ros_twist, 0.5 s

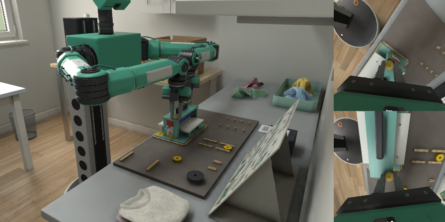R 505 -98 136, -1 1 -100, 98 21 0, 23. L 460 91 136, 0 1 -100, 89 45 0, 23. Base. Camera 998 -1008 546, -48 80 -36, 86 51 1

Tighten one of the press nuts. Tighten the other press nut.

right_twist: {linear: {x: 0.000, y: 0.000, z: 0.000}, angular: {x: 0.01, y: 0.00, z: -0.09}}
right_gripper: {position: 0.000}
left_twist: {linear: {x: -0.001, y: -0.001, z: 0.000}, angular: {x: 0.01, y: -0.01, z: -0.11}}
left_gripper: {position: 0.000}
cmd_vel: {linear: {x: 0.000, y: 0.000}, angular: {z: 0.000}}
